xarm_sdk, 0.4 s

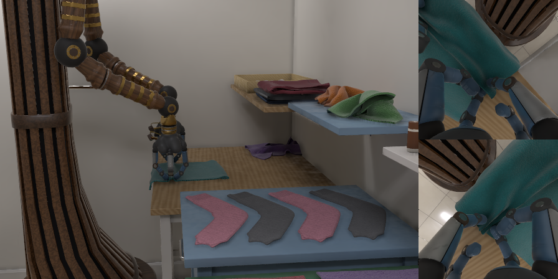R 356 -137 759, 2 7 -100, 99 -16 1, 18, tips 0 -18 178, 34 0 132, 0 20 176, -34 0 133. L 395 76 777, 0 -8 -100, -99 17 -2, 3, tips 0 8 178, 34 0 132, 1 -15 180, -34 0 132. Camera 46 -1943 1282, 25 95 -20, 97 -26 -1
right.set_servo_cartesian([356.0, -136.9, 758.8, 179.6, -4.0, 80.6])
right.set_gripper_position(79)
right.move_thumb(0.0, -17.7, 177.9)
right.move_index(34.0, 0.1, 132.2)
right.move_middle(0.1, 20.2, 176.5)
right.move_ring(-34.0, -0.2, 132.7)
left.set_servo_cartesian([395.4, 75.8, 777.4, -179.0, -4.3, -99.7])
left.set_gripper_position(15)
left.move_thumb(0.0, 8.2, 177.6)
left.move_index(34.3, -0.4, 132.0)
left.move_middle(0.8, -14.8, 180.1)
left.move_ring(-33.8, 0.2, 132.2)

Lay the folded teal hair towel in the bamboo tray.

right.set_servo_cartesian([356.0, -137.5, 754.2, 179.4, -3.9, 80.6])
right.set_gripper_position(0)
right.move_thumb(0.0, -4.1, 175.0)
right.move_index(34.4, 0.2, 132.2)
right.move_middle(0.1, 9.1, 176.2)
right.move_ring(-34.4, -0.2, 132.8)
left.set_servo_cartesian([395.9, 75.7, 777.1, -179.1, -4.3, -99.7])
left.set_gripper_position(0)
left.move_thumb(0.0, 3.6, 174.9)
left.move_index(34.0, -0.4, 132.4)
left.move_middle(-0.1, -5.0, 175.3)
left.move_ring(-33.5, 0.4, 133.0)
